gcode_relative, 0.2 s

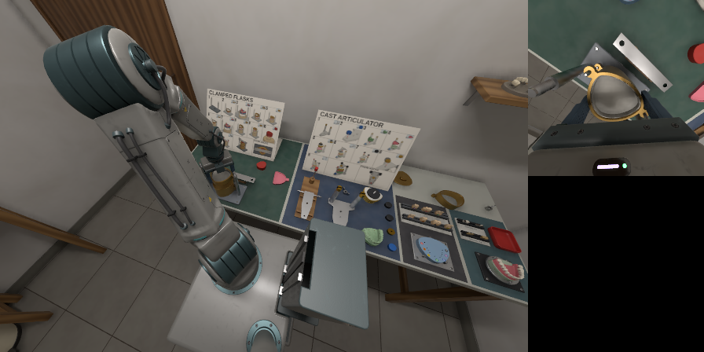R 251 -306 115, 0 0 -100, -74 -67 0, 91. Base. Head -74 54. Camera -56 81 733, 17 -57 -80, -96 -28 0

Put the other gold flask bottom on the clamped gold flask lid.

G91 G1 X-1.9 Y5.7 Z-7.5 A0.0 B0.0 C0.0 S80.0
